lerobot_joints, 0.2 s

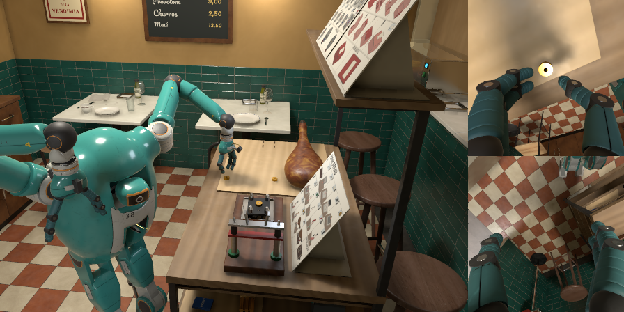R joints 15 130 23 113 137 -94 -53, 301 -321 1194, 0 0 -100, 0 100 0, 126, tips 0 -75 146, 12 74 147, -12 74 147. L joints 78 145 -99 128 -76 61 -98, 147 544 950, 0 0 -100, -3 -100 0, 36, tips 0 27 146, 12 -26 146, -12 -26 147. Torso joints 473. Base. Camera 1098 -760 1767, -52 74 -42, 82 58 1
{"right_j1.pos": 14.9, "right_j2.pos": 130.4, "right_j3.pos": 22.7, "right_j4.pos": 113.4, "right_j5.pos": 136.9, "right_j6.pos": -93.9, "right_j7.pos": -53.4, "right_grip.pos": 100, "right_thumb_x.pos": 0.0, "right_thumb_y.pos": -74.9, "right_thumb_z.pos": 145.6, "right_index_x.pos": 11.5, "right_index_y.pos": 73.7, "right_index_z.pos": 146.7, "right_middle_x.pos": -11.5, "right_middle_y.pos": 73.7, "right_middle_z.pos": 146.7, "left_j1.pos": 78.2, "left_j2.pos": 145.3, "left_j3.pos": -99.1, "left_j4.pos": 128.0, "left_j5.pos": -76.2, "left_j6.pos": 61.0, "left_j7.pos": -97.7, "left_grip.pos": 29, "left_thumb_x.pos": 0.0, "left_thumb_y.pos": 27.0, "left_thumb_z.pos": 145.7, "left_index_x.pos": 11.5, "left_index_y.pos": -26.1, "left_index_z.pos": 146.4, "left_middle_x.pos": -11.5, "left_middle_y.pos": -26.0, "left_middle_z.pos": 146.8, "t1.pos": 473.2, "forward.pos": 0.0, "left.pos": 0.0, "turn_left.pos": 0.0}

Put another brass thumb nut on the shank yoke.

{"right_j1.pos": 15.0, "right_j2.pos": 130.4, "right_j3.pos": 22.7, "right_j4.pos": 113.5, "right_j5.pos": 136.9, "right_j6.pos": -93.9, "right_j7.pos": -53.4, "right_grip.pos": 100, "right_thumb_x.pos": 0.0, "right_thumb_y.pos": -74.9, "right_thumb_z.pos": 145.6, "right_index_x.pos": 11.5, "right_index_y.pos": 73.6, "right_index_z.pos": 146.8, "right_middle_x.pos": -11.5, "right_middle_y.pos": 73.6, "right_middle_z.pos": 146.8, "left_j1.pos": 77.2, "left_j2.pos": 142.9, "left_j3.pos": -102.4, "left_j4.pos": 128.1, "left_j5.pos": -78.8, "left_j6.pos": 56.7, "left_j7.pos": -95.9, "left_grip.pos": 29, "left_thumb_x.pos": 0.0, "left_thumb_y.pos": 27.4, "left_thumb_z.pos": 145.3, "left_index_x.pos": 11.5, "left_index_y.pos": -26.5, "left_index_z.pos": 146.5, "left_middle_x.pos": -11.5, "left_middle_y.pos": -26.1, "left_middle_z.pos": 146.2, "t1.pos": 473.1, "forward.pos": -0.1, "left.pos": 0.2, "turn_left.pos": 0.0}
